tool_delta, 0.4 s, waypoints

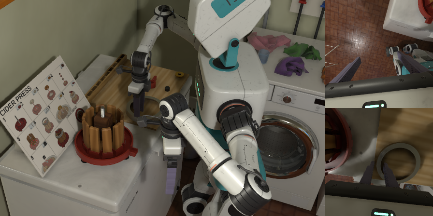R -45 1178 1472, 0 100 0, 35 0 94, 32. L 64 984 935, 0 100 0, -5 0 100, 128. Base. Camera 1243, 3 62 79, 100 -5 0

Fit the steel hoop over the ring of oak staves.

R500500528499499500503 L500500500 B500500500
